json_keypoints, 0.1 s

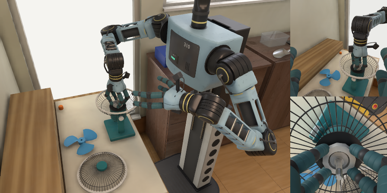R 373 -118 188, 0 0 -100, -46 89 0, 26, tips 19 -20 130, 19 22 130, -19 20 130, -19 -18 130. L 361 157 425, 39 -91 -15, -92 -39 -4, 112, tips 19 66 131, 19 -66 131, -19 -66 131, -19 66 131. Base. Camera 692 728 883, -39 -71 -59, -88 47 2
{"right": {"points": [372.8, -117.5, 308.4, 383.2, -138.1, 188.4, 362.0, -97.6, 188.3], "thumb": [19.1, -19.9, 130.4], "index": [18.6, 22.0, 130.2], "middle": [-18.6, 19.6, 130.5], "ring": [-18.6, -18.2, 130.1]}, "left": {"points": [314.2, 266.5, 443.2, 300.1, 132.0, 422.1, 421.5, 182.8, 427.9], "thumb": [18.6, 66.1, 131.0], "index": [18.6, -66.2, 131.0], "middle": [-18.6, -66.2, 131.0], "ring": [-18.6, 66.2, 131.0]}, "base": [0.0, 0.0, 0.000]}

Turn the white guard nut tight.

{"right": {"points": [372.2, -117.5, 307.9, 369.1, -133.0, 187.9, 374.2, -102.2, 187.9], "thumb": [18.1, -5.1, 125.0], "index": [18.6, 1.5, 122.6], "middle": [-18.6, -0.8, 121.8], "ring": [-18.6, 1.7, 121.6]}, "left": {"points": [314.1, 266.3, 443.4, 300.0, 131.8, 422.2, 421.4, 182.7, 428.1]}, "base": [-0.1, 0.1, 0.000]}
